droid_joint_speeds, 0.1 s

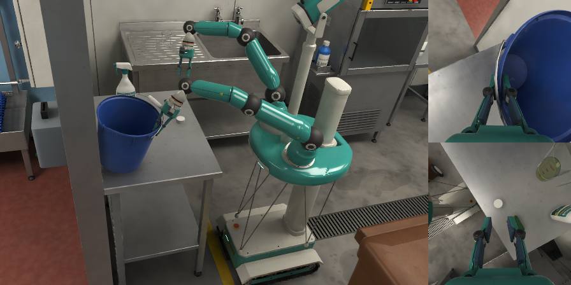R joints 22 22 65 3 83 95, 512 -399 1157, 18 31 -93, 87 -49 0, 32. L joints -26 66 29 -43 67 98, 737 18 1114, 56 15 -81, 78 -43 46, 7. Torso joints 587. Camera 1022 1399 2126, -30 -74 -60, -95 31 9

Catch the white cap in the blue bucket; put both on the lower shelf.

[0.00, 0.00, 0.00, 0.00, 0.00, 0.00, 0.67, -0.01, 0.09, -0.21, 0.04, 0.10, -0.09, 0.95, 0.000]
